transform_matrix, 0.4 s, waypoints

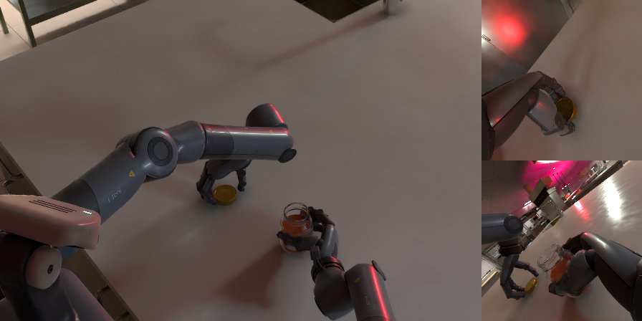R 628 182 65, -9 97 -22, 100 9 -2, 62, tips 16 7 124, 27 85 125, 6 86 125, -16 86 121. L 611 408 22, 1 0 -100, 87 -50 0, 61, tips 16 -7 124, 27 -83 125, 6 -87 125, -15 -79 121. Camera -39 -511 1153, 45 58 -68, 76 -65 -5
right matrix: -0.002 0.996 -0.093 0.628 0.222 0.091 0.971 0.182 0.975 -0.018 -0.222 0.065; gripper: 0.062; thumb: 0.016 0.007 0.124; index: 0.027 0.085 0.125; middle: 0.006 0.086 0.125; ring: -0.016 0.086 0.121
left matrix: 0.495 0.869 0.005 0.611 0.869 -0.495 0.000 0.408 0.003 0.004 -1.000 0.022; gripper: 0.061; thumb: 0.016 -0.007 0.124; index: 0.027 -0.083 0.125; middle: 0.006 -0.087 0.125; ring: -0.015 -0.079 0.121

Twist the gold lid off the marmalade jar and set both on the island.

right matrix: -0.006 0.995 -0.102 0.628 0.222 0.100 0.970 0.182 0.975 -0.017 -0.222 0.060; gripper: 0.048; thumb: 0.018 0.038 0.119; index: 0.026 0.070 0.123; middle: 0.006 0.074 0.123; ring: -0.016 0.082 0.120
left matrix: 0.500 0.866 0.010 0.608 0.866 -0.500 0.002 0.415 0.006 0.007 -1.000 0.079; gripper: 0.078; thumb: 0.017 0.001 0.124; index: 0.028 -0.094 0.125; middle: 0.006 -0.094 0.124; ring: -0.016 -0.094 0.121
